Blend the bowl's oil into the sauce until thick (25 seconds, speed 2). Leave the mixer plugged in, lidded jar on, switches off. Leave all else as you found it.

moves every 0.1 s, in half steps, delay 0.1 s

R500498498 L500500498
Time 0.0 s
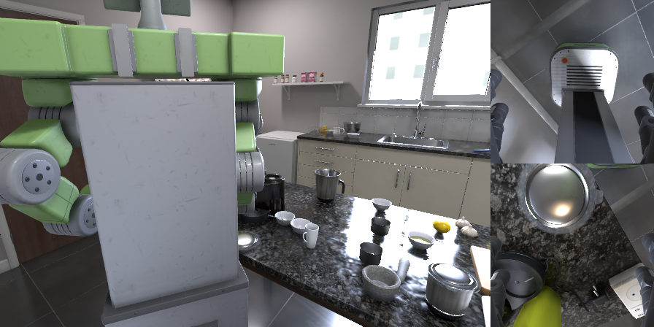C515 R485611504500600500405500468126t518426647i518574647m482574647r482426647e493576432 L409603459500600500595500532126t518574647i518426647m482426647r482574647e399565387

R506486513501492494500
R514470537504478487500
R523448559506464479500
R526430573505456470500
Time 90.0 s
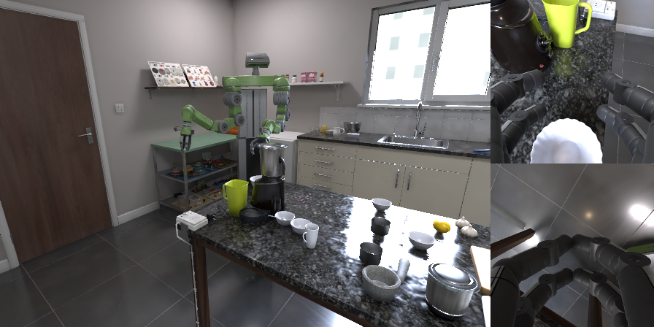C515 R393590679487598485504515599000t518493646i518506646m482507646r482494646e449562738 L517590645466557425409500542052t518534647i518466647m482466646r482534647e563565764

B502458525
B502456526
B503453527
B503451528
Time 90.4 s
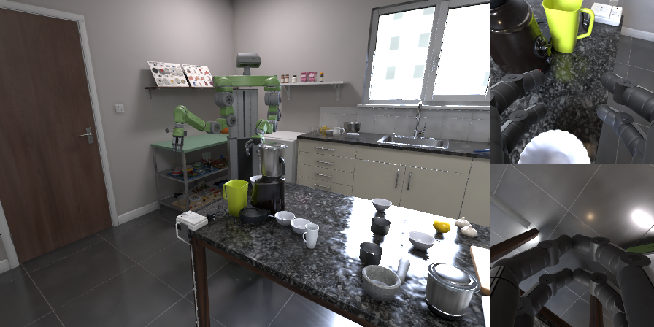C515 R384590666488598484498515599000t518493646i518506646m482507646r482494646e439562731 L510590642471557423406500535052t518534647i518466647m482466646r482534647e551565764

Rm500496499 B503450529
Rr500504499 B503449530
B503447531
B503446532
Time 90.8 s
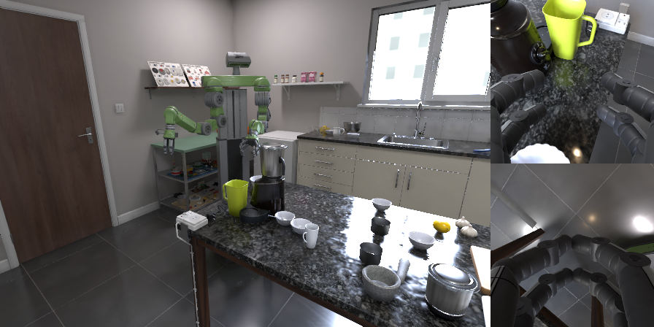C515 R374591649489598483489515598000t518493646i518506646m482507646r482494646e423562718 L502590636478557421404500527052t518534647i518466647m482466646r482534647e532565761

B503444533
Rm500496498 B503442533
B503442533
B504441535
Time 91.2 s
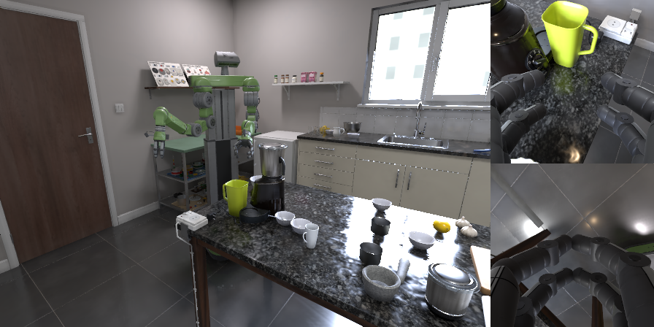C515 R365590629491598482479515597000t518493646i518506646m482507646r482494646e407561703 L494590628486557419401500517052t518534647i518466647m482466646r482534647e511565756

B504439536
B504439536
B504437536
B504437536
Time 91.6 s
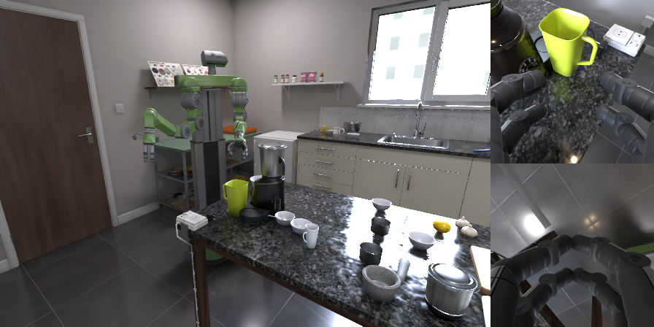C515 R358590605493598481468515594000t518493646i518506646m482507646r482494646e391561684 L486590620496557418400500506052t518534647i518466647m482466646r482534647e489565748

B504437537
B504436537
B504435537
B504435538
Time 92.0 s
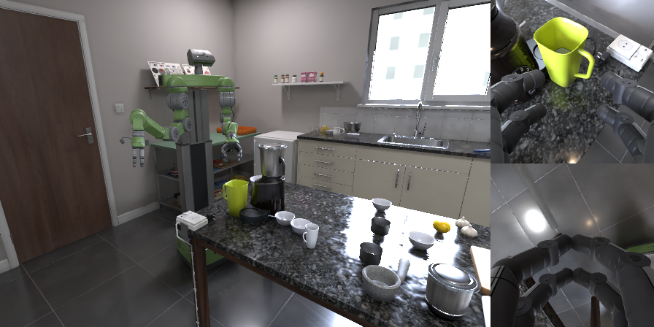C515 R353590581495598481458515589000t518493646i518506646m482507646r482494646e377561663 L478590609505557418400500494052t518534647i518466647m482466646r482534647e467565738

B504435538
Rr500503498 B504435538
B504435538
B505435538
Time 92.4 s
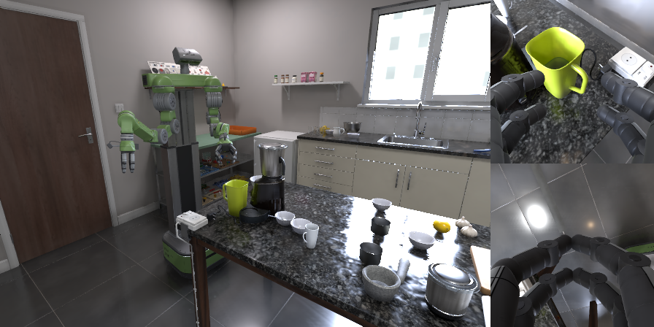C515 R350590555497598480448515584000t518493646i518506646m482507646r482494646e365561639 L472590598514557419401501483052t518534647i518466647m482466646r482534647e446565724

Rt500503499 B505436537
Rm500497499 B504436537
B504436537
B504436537
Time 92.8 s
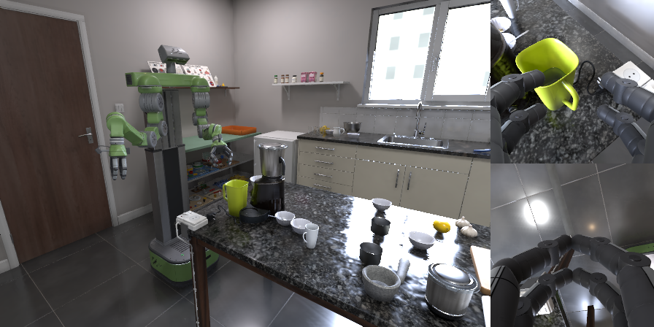C515 R352590526500598480437515576000t518494646i518506646m482507646r482494646e355561609 L467590585525557422405500470052t518534647i518466647m482466646r482534647e422565704

B504437537
B504438536
B504439536
B503440535
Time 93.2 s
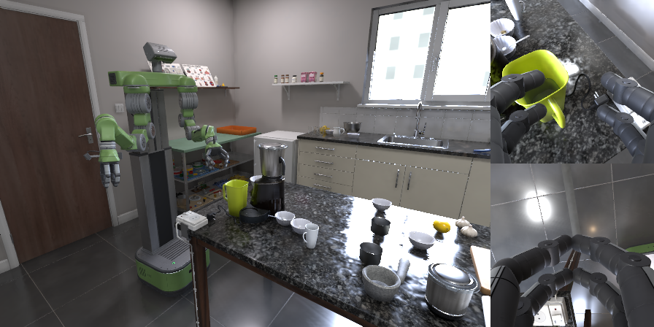C515 R356591502502598480429515569000t518494646i518506646m482507646r482494646e349561584 L463590573533557425408501460052t518534647i518466647m482466646r482534647e406565687

B503441535
B504442534
B504443533
B503444532
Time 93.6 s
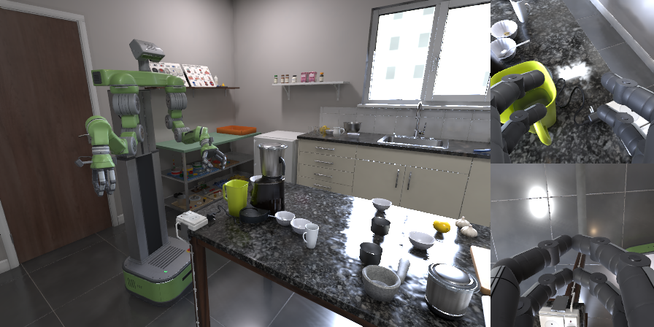C515 R361590482504598481423515562000t518494646i518506646m482507646r482494646e347561567 L462590563540557428413501451052t518534647i518466647m482466646r482534647e395565673

B503446531
B503448531
Ri500497498 B503449530
B503450529
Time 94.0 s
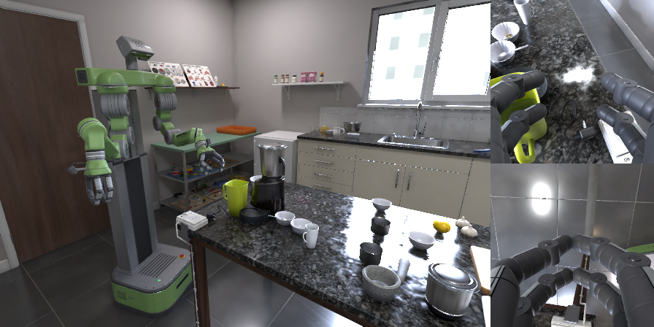C515 R369591462506598481418515554000t518494646i518506646m482507646r482494646e347561545 L461590552547557433418501443052t518534647i518466647m482466646r482534647e384565656

B502453527
B502455526
Rt500502499r500504499 B502456525
B503458525
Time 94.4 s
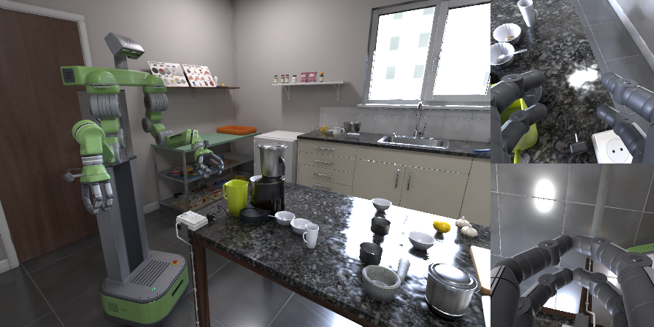C515 R376591446507598482413515547000t518494646i518507646m482507646r482494646e348561526 L461590543552557437423501437052t518534647i518466647m482466646r482534647e375565639

B502460523
B502462522
B502464521
B502467520
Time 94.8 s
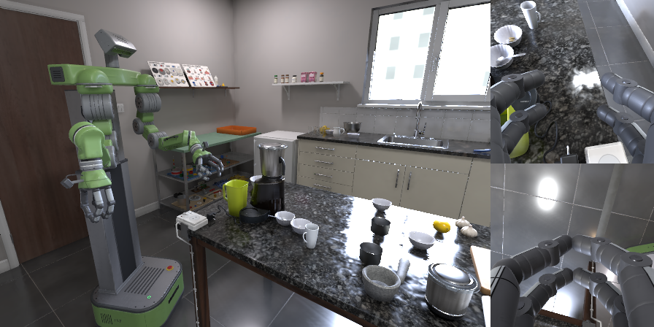C515 R385590431509598482410515540000t518494646i518507646m482507646r482494646e351561506 L462590534557557441428501431052t518534647i518466647m482466646r482534647e368565621

B501469518
B501471516
B501473515
B501477514
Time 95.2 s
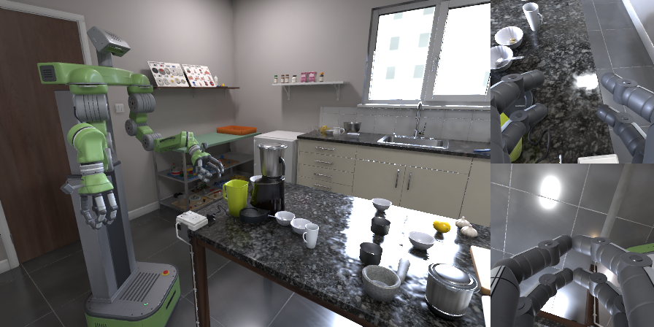C515 R391590422510598483408515536000t518494646i518507646m482507646r482494646e353561497 L463590529560557444431500427052t518534647i518466647m482466646r482534647e366565613

B501479513
B501481511
B500483510
B500486508
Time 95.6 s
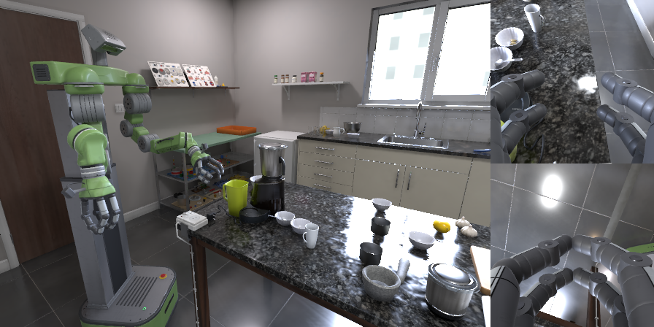C515 R396590416510598483407515533000t518494646i518507646m482507646r482494646e355561489 L464590525562557446434500425052t518534647i518466647m482466646r482534647e363565605

B500488507
B501491505
B501494504
B500497502
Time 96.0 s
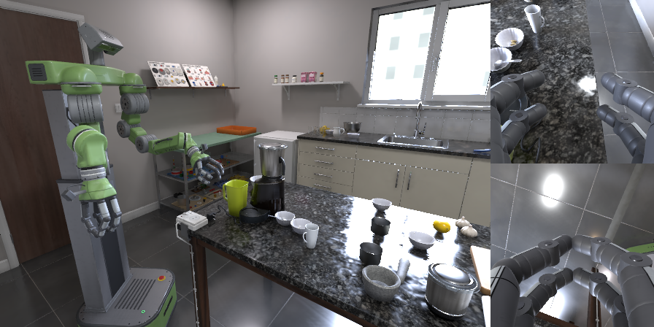C515 R398591412511598483406515531000t518494646i518507646m482507646r482494646e356561484 L464590523563557447435501424052t518534647i518466647m482466646r482534647e362565601

hold
hold
hold
hold
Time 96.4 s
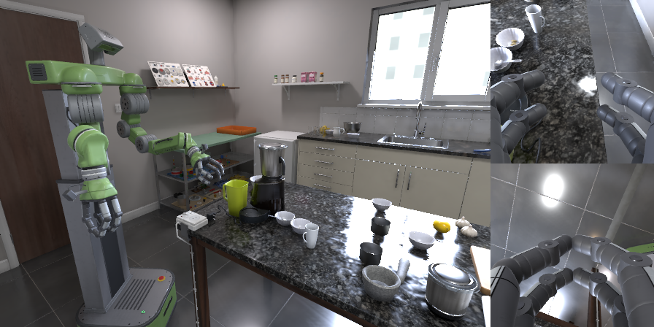C515 R399590412511598483406515531000t518494646i518507646m482507646r482494646e357561483 L464590523563557447436500423052t518534647i518466647m482466646r482534647e362565600

hold
hold
hold
hold
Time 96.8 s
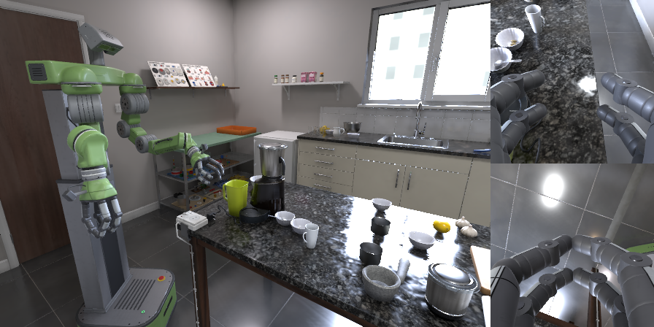C515 R399591412511598483406515531000t518494646i518507646m482507646r482494646e357562483 L464590523563557447436500424052t518534647i518466647m482466646r482534647e362565600

L486524520
L475554538500498500500
L469578552500496500500
L468588559498496500500
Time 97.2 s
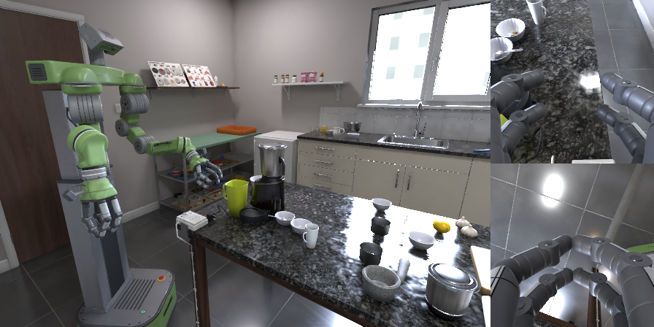C515 R399590412511598483406515531000t518494646i518507646m482507646r482494646e357562483 L461598528563557448436500423052t518534647i518466647m482466646r482534647e358567603

L469596562
L472592560500498500500
Ri500496499 L479578551
L487560538500498500500
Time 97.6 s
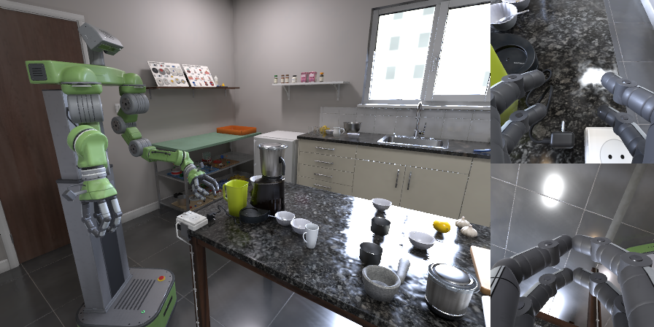C515 R399590412511598483406515531000t518494646i518507646m482507646r482494646e357561483 L455620542564558449438500422052t518534647i518466647m482466646r482534647e347573610

L494532521
L499508508
hold
hold
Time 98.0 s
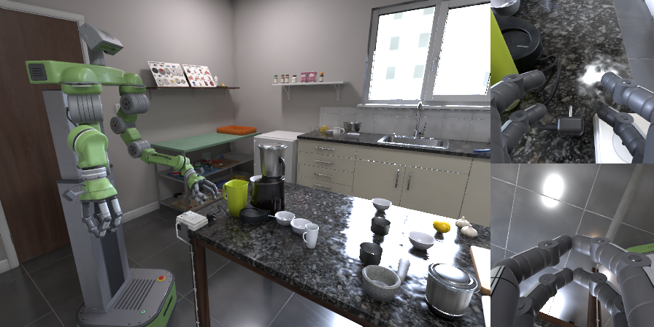C515 R399590412511598483406515531000t518494646i518507646m482507646r482494646e357561483 L454624545564557449438500421052t518534647i518466647m482466646r482534647e346574610

hold
hold
L497500504
hold
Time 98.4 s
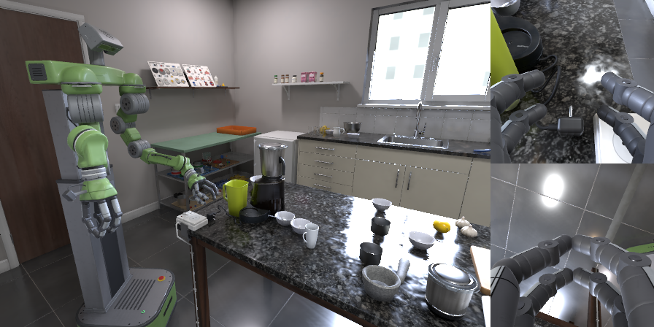C515 R399590412511598483406515531000t518494646i518507646m482507646r482494646e357562483 L454624545564558449438500421052t518534647i518466647m482466646r482534647e346574610

hold
L497498504
hold
hold
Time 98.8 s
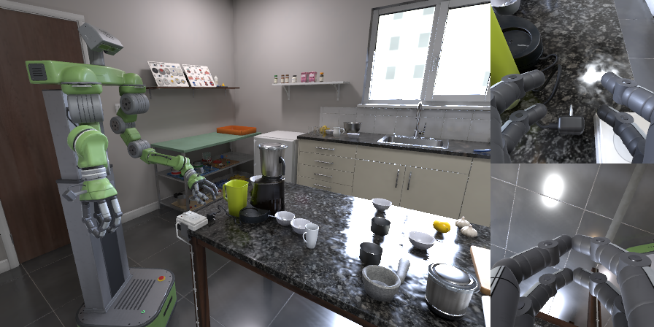C515 R399590412511598483406515531000t518494646i518507646m482507646r482494646e357562483 L454624545564558449438500421052t518534647i518466647m482466646r482534647e346574611

L502530502
L503560505498500498500
L501562504
L499550504
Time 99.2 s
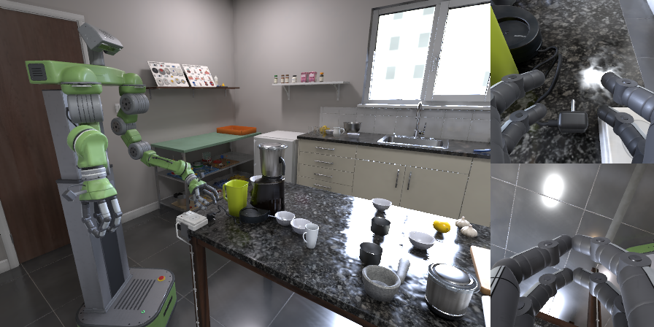C515 R399590412511598483406515531000t518494646i518507646m482507646r482494646e357562483 L455633546565557449438500421052t518534647i518466647m482466646r482534647e347577610

L503532507
L506518511
L508506515
L509502518
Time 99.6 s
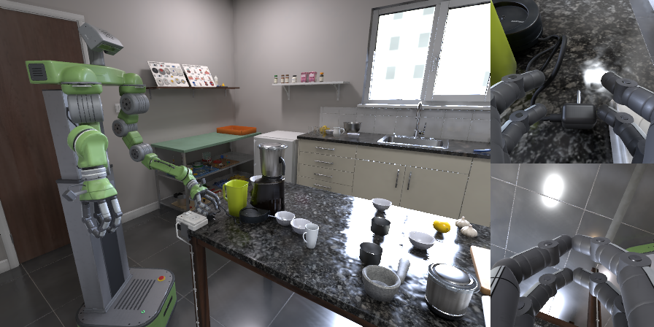C515 R399590412511598483406515531000t518494646i518507646m482507646r482494646e357562483 L456639547565557449438500421052t518534647i518466647m482466646r482534647e349579609

L511500518
L511502516
L503508509r500498500
L496514499
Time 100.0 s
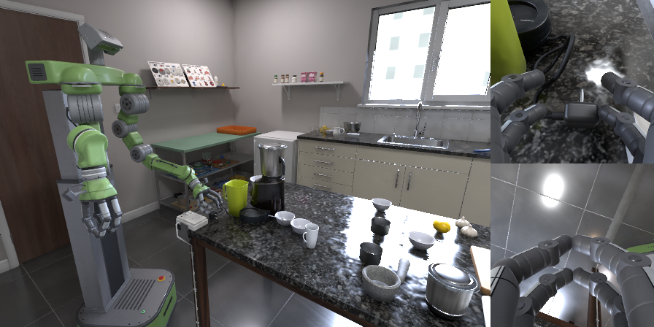C515 R399590412511598483406515531000t518494646i518507646m482507646r482494646e357562483 L458640550565557449438500421052t518534647i518466647m482466646r482536647e349580609

L494514499
hold
Lr500499500
Lt500497500i500503500m500503500r500497500
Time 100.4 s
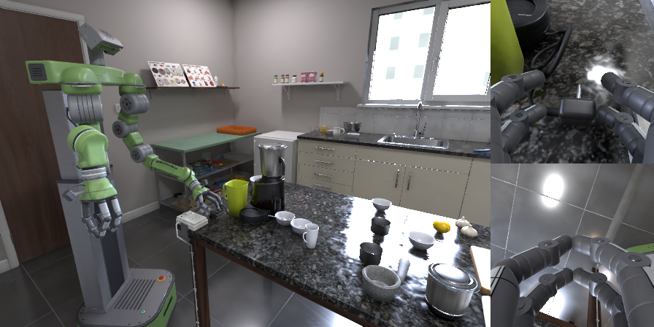C515 R399590412511598483406515531000t518494646i518507646m482507646r482494646e357562483 L458642550565557449438500421052t518534647i518466647m482466646r482534647e350581609

Lt500492500i500508500m500508500r500492500
Lt500494500i500505500m500505500r500495500
Lt500490497i500515496m500515496r500484496
Lt500488497i500518495m500518495r500481495
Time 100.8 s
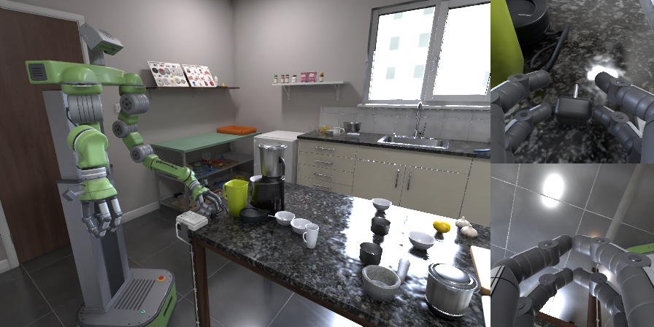C515 R399590412511598483406515531000t518494646i518507646m482507646r482494646e357562483 L458642550565557449438500421037t518527646i518474646m482473646r482527646e350581609

Lt500488497i500518495m500518495r500481494
Lt500492498m500519495r500481494
Lt500495498i500507498m500520494r500480493
Lt500497499i500504499m500521494r500478493
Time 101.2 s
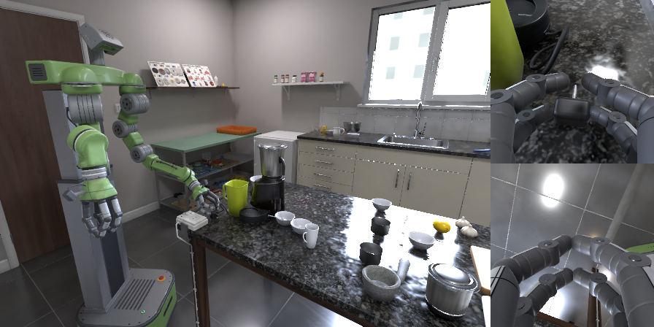C515 R399590412511598483406515531000t518494646i518507646m482507646r482494646e357561483 L458642550565557449438500421007t518514643i518491641m482475646r482526646e350581609

Lt500497500i500504499m500522493r500477493
Lt500497499i500504498m500523492r500476491
Lt500510504i500485506m500503501r500496501
Lm500504501
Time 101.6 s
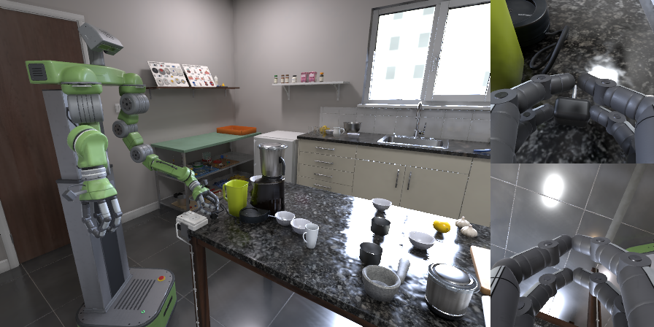C515 R399590412511598483406515531000t518494646i518507646m482507646r482494646e357562483 L458642550565557449438500421004t518513643i518493641m482474646r482526646e350581609

L498492502m500505501r500495501
L498462502i500493502m500507500r500493500
L498428500504504501500r500492499
L487426496517514505500m500508498r500492498
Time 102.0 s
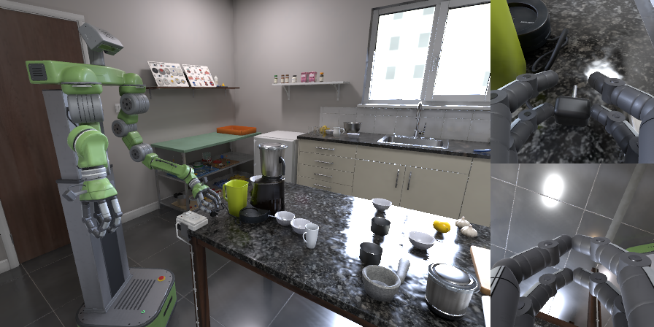C515 R399590412511598483406515531000t518494646i518507646m482507646r482494646e357562483 L458636549565557449438500422028t518522646i518479647m482474648r482526648e349580609

L477440492533522508500m500509498r500491497
L473456491541528509500m500510497r500490497
L471466491545532510500r500490497
L469472489547534510500m500511497r500489497
